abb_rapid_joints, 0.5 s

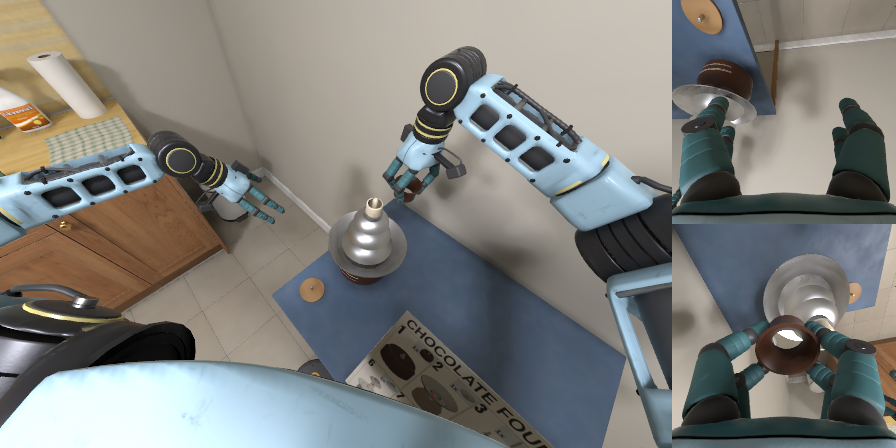R joints 85 17 -70 81 81 -103 -74, 516 -37 1110, 4 5 -100, -70 71 1, 33, tips 20 -21 129, 19 28 131, -19 18 128, -19 -11 129. L joints 15 90 -23 120 92 -52 -101, 465 307 1031, 41 -34 -85, 64 77 0, 112, tips 18 66 131, 19 -66 131, -19 -66 131, -19 66 131. Torso joints 773. Base. Camera 125 20 1464, 57 15 -80, 26 -97 0
T_ROB_R: MoveAbsJ [84.6,17.2,-70.0,80.5,81.0,-103.5,-73.8], vmax, fine, tool0;
T_ROB_R: g_MoveTo 32.7;
T_ROB_R: Set_thumb [20.0,-20.9,128.7];
T_ROB_R: Set_index [18.6,28.0,130.6];
T_ROB_R: Set_middle [-18.6,17.8,128.3];
T_ROB_R: Set_ring [-18.6,-11.2,128.7];
T_ROB_L: MoveAbsJ [14.8,89.8,-22.6,120.3,92.1,-51.8,-101.5], vmax, fine, tool0;
T_ROB_L: g_MoveTo 111.7;
T_ROB_L: Set_thumb [18.3,65.7,131.1];
T_ROB_L: Set_index [18.6,-65.8,131.2];
T_ROB_L: Set_middle [-18.6,-66.5,130.7];
T_ROB_L: Set_ring [-18.6,66.3,130.6];
Set_torso [772.9];
Set_base [0.0,0.0,0.0];

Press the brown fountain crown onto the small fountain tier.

T_ROB_R: MoveAbsJ [87.4,8.2,-76.6,76.0,84.2,-100.0,-73.1], vmax, fine, tool0;
T_ROB_R: g_MoveTo 17.6;
T_ROB_R: Set_thumb [18.8,4.1,116.7];
T_ROB_R: Set_index [20.6,-19.0,101.6];
T_ROB_R: Set_middle [-16.6,-15.2,109.4];
T_ROB_R: Set_ring [-17.6,25.8,101.6];
T_ROB_L: MoveAbsJ [15.2,89.5,-22.9,120.4,91.7,-51.9,-101.2], vmax, fine, tool0;
T_ROB_L: Set_thumb [18.4,65.7,131.4];
T_ROB_L: Set_index [18.6,-66.1,131.3];
T_ROB_L: Set_middle [-18.6,-66.7,130.4];
T_ROB_L: Set_ring [-18.6,66.1,130.7];
Set_base [0.0,0.1,0.0];
